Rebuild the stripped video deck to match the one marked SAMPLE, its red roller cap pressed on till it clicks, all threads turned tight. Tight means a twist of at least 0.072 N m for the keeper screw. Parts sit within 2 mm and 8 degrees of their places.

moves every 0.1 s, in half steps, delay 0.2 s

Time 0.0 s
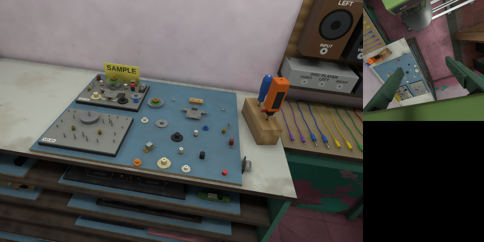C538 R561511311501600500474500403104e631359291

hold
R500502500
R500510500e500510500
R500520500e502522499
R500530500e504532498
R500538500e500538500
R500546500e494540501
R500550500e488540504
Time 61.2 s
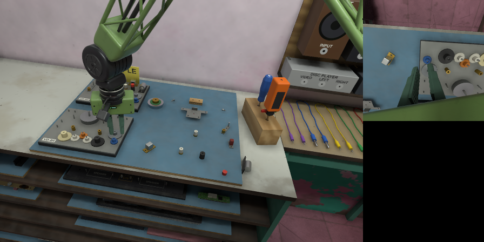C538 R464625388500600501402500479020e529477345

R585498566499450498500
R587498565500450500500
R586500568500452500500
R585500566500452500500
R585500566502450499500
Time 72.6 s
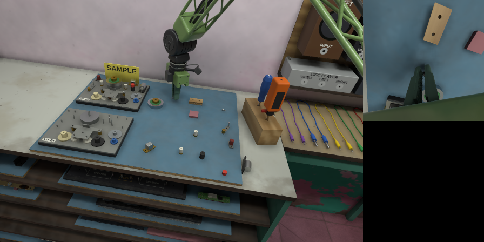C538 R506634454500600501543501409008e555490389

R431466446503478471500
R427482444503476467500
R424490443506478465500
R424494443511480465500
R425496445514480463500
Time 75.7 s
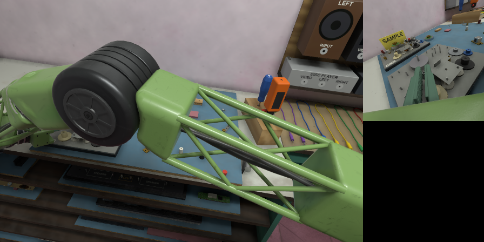C538 R429624400567525570572500431008e481548326

R500504500
hold
hold
hold
R500498500500500500510
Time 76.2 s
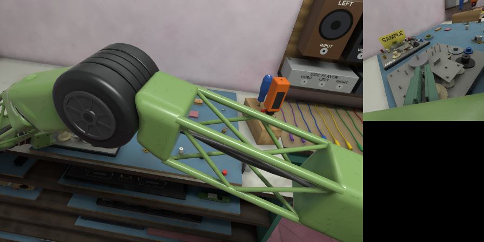C538 R429625400567525570572500431008e480549326

R500498500500500500507
R500500500
hold
R500494500
R500482500
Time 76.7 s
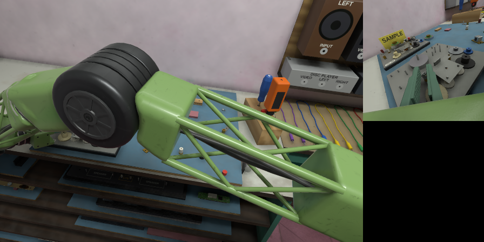C538 R429625400567525570572500431015e480549326

R500466500
R500454500
R500454500
R500464500
R500480500
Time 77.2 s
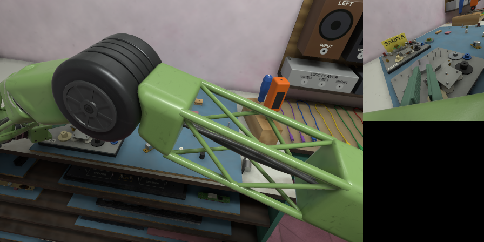C538 R429618400567525570572500431015e482544325

hold
hold
hold
B498502495
B494510482
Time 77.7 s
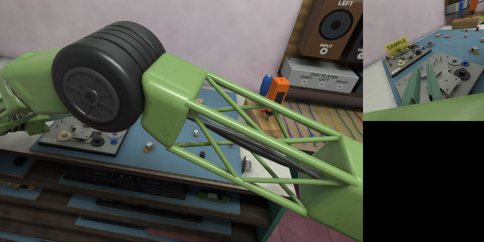C538 R429613400567525570572500431015e483540325

B489521464
B483529449
B479532443
B479530445
B482524454
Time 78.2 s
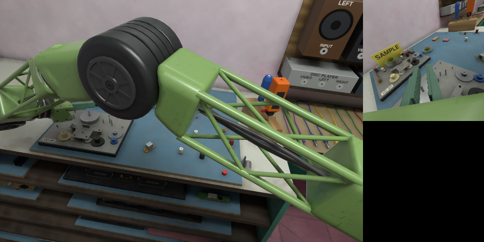C538 R446613415575525561563500423015e488540333

B487514470
B495505488
hold
hold
hold
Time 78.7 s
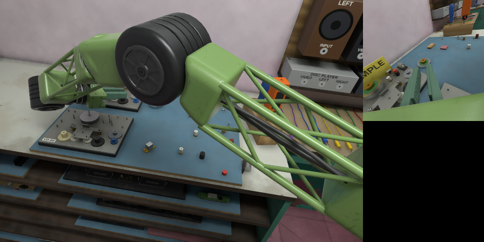C538 R465613428582525552553500415015e499540342

hold
hold
hold
R507486501504502507500
R520476503508506516500
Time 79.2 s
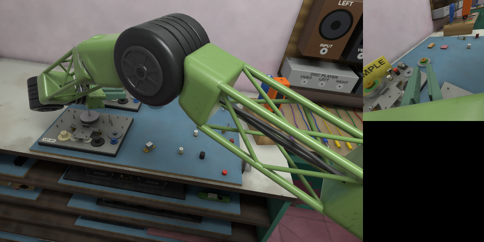C538 R465613428582525552554500416015e499540342

R537476505515512528500
R547492507520518537500
R551498507522522541500
R549504508522524541500
R547506507521526539500
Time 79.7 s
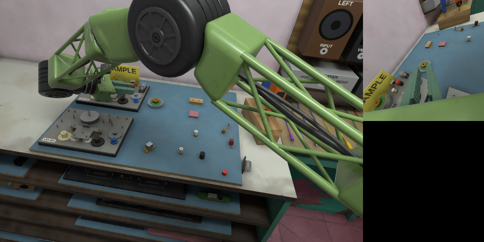C538 R473609429579538547542523412015e505528343

R546506505520528537500
R543506504519528535500
R541506505520528533500
R541504505519530531500
R537504505516530530500
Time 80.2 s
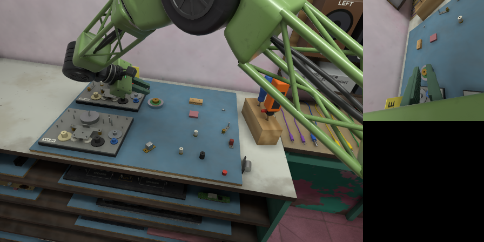C538 R486611431573557538506550414015e515513348

R536504504515532528500
R536504504517532527500
R536504504517532527500
R537502505516534526500
R535504506516536526500
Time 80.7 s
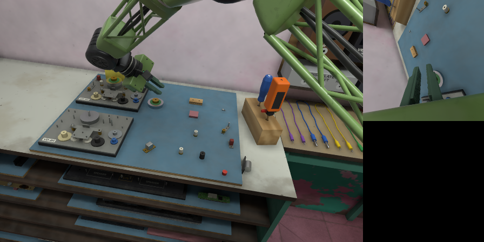C538 R497612432566570528466560428015e526502352

R536506504516538526500
R536502504516540526500
R537502505515540524500
R537504505517542523500
R537504505517546523500
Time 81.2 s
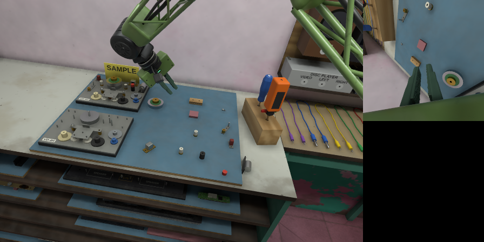C538 R507613433555582518430557457015e537493356

R538502507515548524500
R540502506515548524500
R541502505515550524500
R540502506515554524500
R540504508514556522500
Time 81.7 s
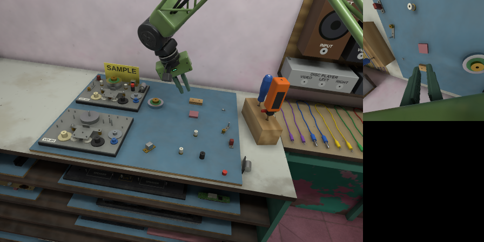C538 R517614435542590509409542502015e549486360

R540504508513556520500
R542504507513558520500
R542508507513560520500
R543508509510562519500
R543508509510564519500
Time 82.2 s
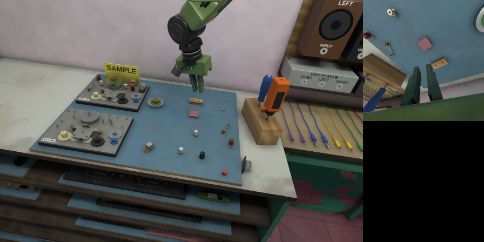C538 R529616437526597503420519556015e562479364

R543512509509564518500
R543514509508564516500
R546518510507566517500
R546522510506568515500
R544534510503566514500
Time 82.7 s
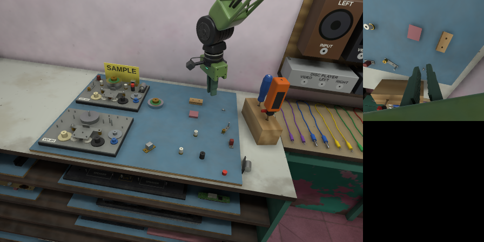C538 R541619440510600501467502594015e574474367

R541546510502562512500
R529548507499542507500
R514542501496520502500
R504526500497508499500
R502506499500502500500
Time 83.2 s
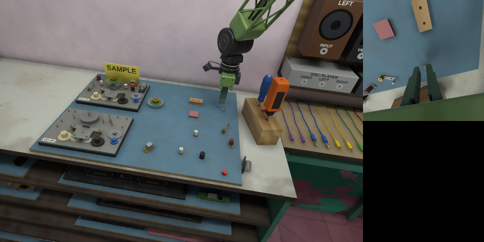C538 R551630442500600500518500598015e583476374

hold
hold
hold
hold
R501508502
R501518502
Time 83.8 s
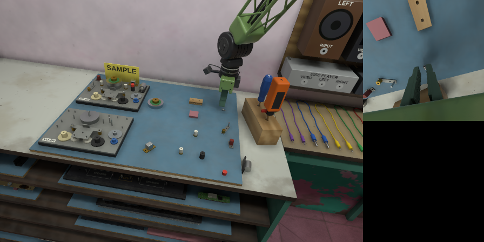C538 R552632442500600500520500598015e583478376

R501526502
R500530500
R500526500
R500516500
R500506500
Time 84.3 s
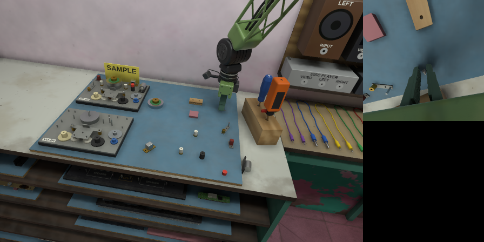C538 R552638442500600500520500598015e582482379

hold
hold
R500500500500502500485
hold
hold
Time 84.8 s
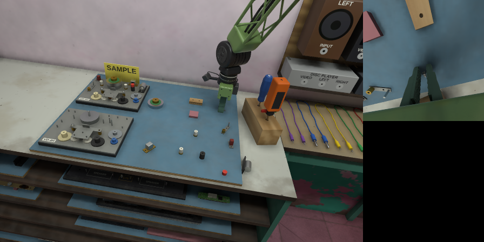C538 R552639442500600500521500598014e581483379

hold
R500498500
R498480501503498501500
R492458498504498503500
R467444486498498510500
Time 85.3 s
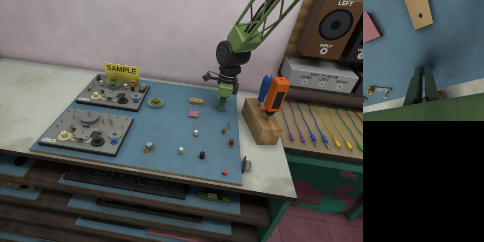C538 R552638442500600500521500598008e581483379

R439444471493494517500
R418456460488490524500
R405470453484488529500
R398484453480488531500
R396490449480488535500
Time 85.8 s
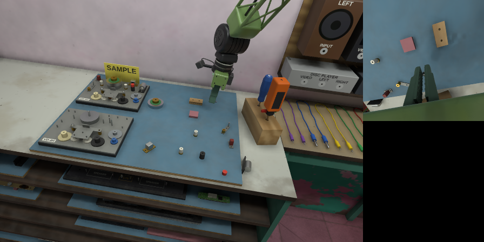C538 R537625435486599495515507599008e581475372

R396494449482488539500
R395496452485488540500
R394496450488490541500
R395494452489492542500
R396492453491494543500
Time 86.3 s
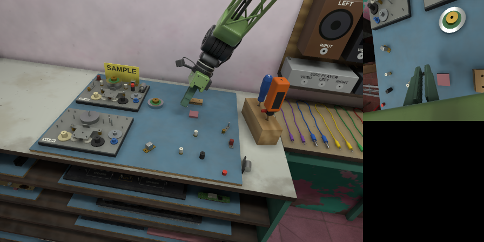C538 R508622421456587477498525597008e574478371

R396494453494496544500
R396492453498498544500
R398490457500500543500
R399492459505502543500
R400492461508506541500
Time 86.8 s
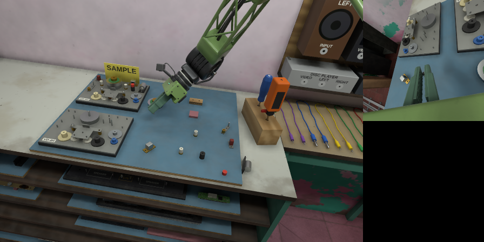C538 R479620408428562470483526595008e564485371

R399492459512510539500
R401494460515510537500
R405496462519512535500
R414504466519514531500
R443522478511510517500
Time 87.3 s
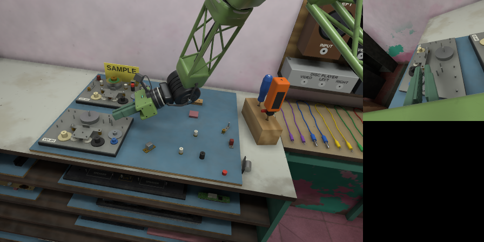C538 R452617397408535480482508598008e548493367

R477532492504506507500
R496522500499502503500
R499508498
R501500497
hold
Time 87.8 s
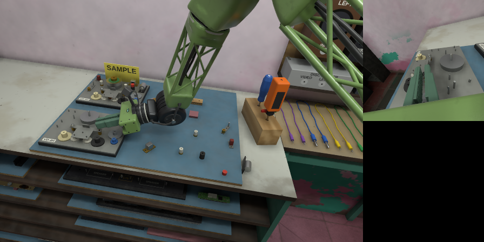C538 R441622393404525488488500599008e537502364

hold
hold
R498504501
R497506499
R499506498
R500506500
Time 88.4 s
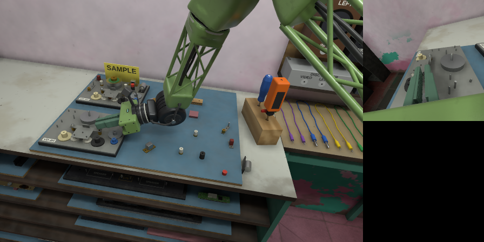C538 R441622393404525488488500599008e537502364

R500506500
R500506500
R500506500
R500506500
R500504500
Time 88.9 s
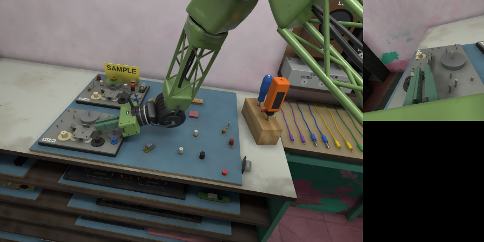C538 R441624392404525488488500599008e536503364

hold
hold
R500500500500500500525
hold
hold
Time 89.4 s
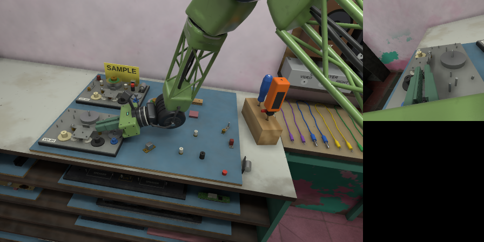C538 R441625392404525488488500599008e536504364

hold
hold
hold
R502488499502500499500
R504468498504498500500
R519462492508488494500
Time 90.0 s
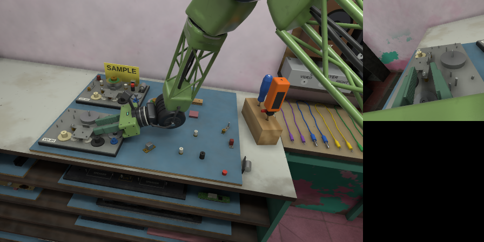C538 R441625392404525488488500599033e536504364

R544476485512472480500
R562488480516464471500
R568502482521462466500
R568510482524462464500
R567512485526464464500
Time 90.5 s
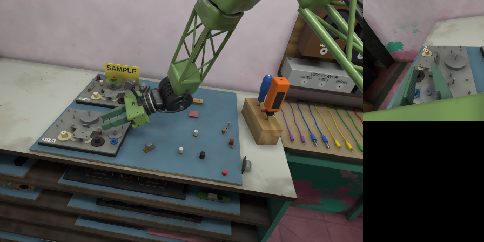C538 R450618390411539475470493595033e544493363

R568512487527466465500
R567512489530466466500
R568510491532466467500
R568510491534466466500
R569510493535464468500
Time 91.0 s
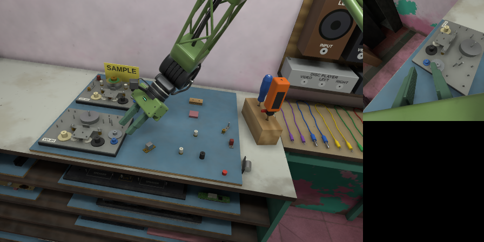C538 R468621385440571464438486577033e550482358

R569508493536464470500
R570506495537464471500
R571504496540462472500
R571504496538460473500
R566502496533460478500
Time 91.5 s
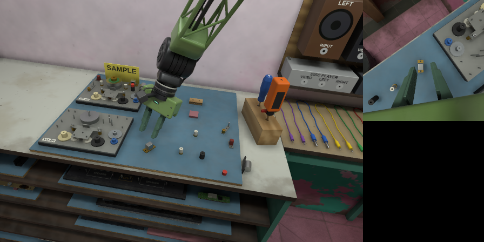C538 R487623384473594478413486547033e552471347

R564502497531460481500
R562500497528460485500
R561500495527458488500
R569502493525452491500
R580500489520442494500
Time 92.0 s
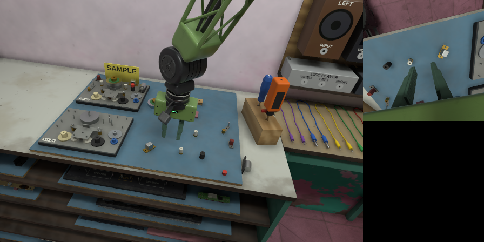C538 R505624383494600503400494507033e554463338

R590498486515438499500
R586498483513438502500
R581500482509442504500
R565500486506454503500
R552500491505466502500
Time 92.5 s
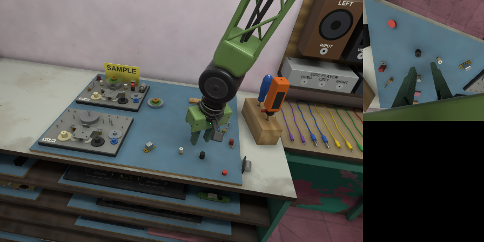C538 R527623380490598517411499454033e565455336

R544500490507472501500
R544500490507472501500
R561500488511462503500
R582504484514448506500
R590510482511448508500
